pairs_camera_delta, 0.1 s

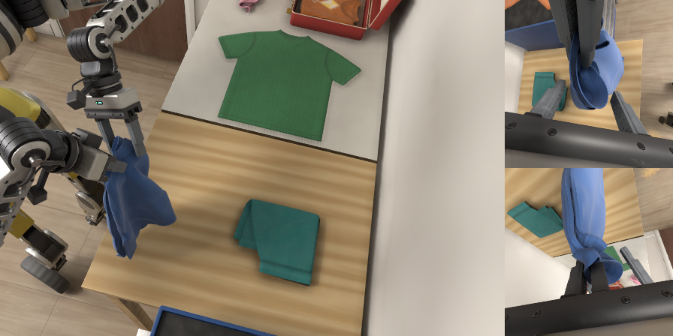R -261 -6 783, 34 14 93, -86 -36 37, 8. L -256 -40 828, 18 88 43, -85 -8 51, 69. Base. Camera 1836, 8 -50 -86

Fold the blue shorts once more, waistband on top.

R: position x=+0 y=+0 z=+0 grip=-1 | L: position x=+4 y=-1 z=-2 rotation rx=+0.4 ry=-0.8 rz=+1.7 grip=-11 | base forward=+0 left=+0 turn_left=+0.0
